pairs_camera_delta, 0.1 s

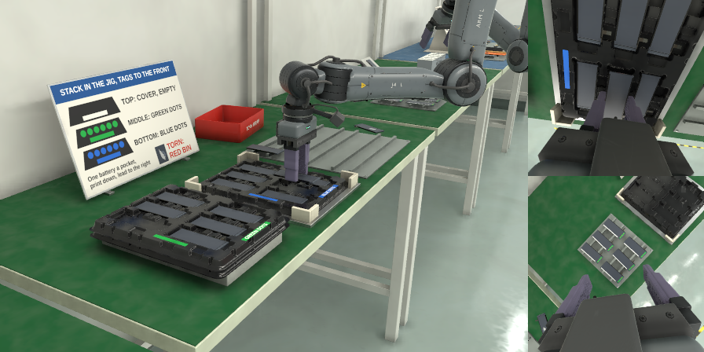R 613 -476 1978, -17 66 73, 93 -14 35, 94. L 73 -8 1239, 0 93 36, 51 -30 80, 37. Base. Camera 481, 1 -93 -36

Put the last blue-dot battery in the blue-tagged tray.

R: position x=+0 y=+0 z=+0 | L: position x=+0 y=+2 z=+1 rotation rx=+0.0 ry=-0.1 rz=+0.0 grip=-10 | base forward=+0 left=+0 turn_left=+0.0
